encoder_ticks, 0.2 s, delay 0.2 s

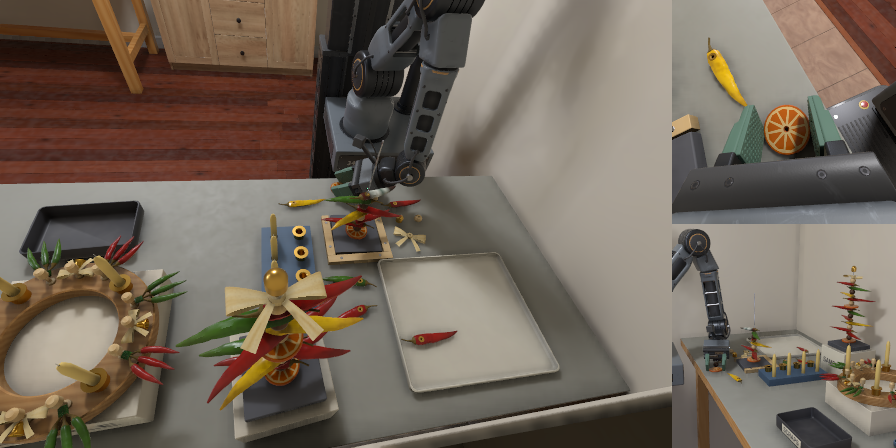R joints -9 31 140 -60 61 -9, 292 -107 822, -24 -80 -55, -96 29 0, 48. Torso joints 440. Base. Camera 854 -262 1392, -59 18 -78, 13 98 13
1947,2404,3639,1367,2741,1945,48,440,0,0,2048

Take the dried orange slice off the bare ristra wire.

1947,2404,3641,1365,2739,1947,63,440,0,0,2048
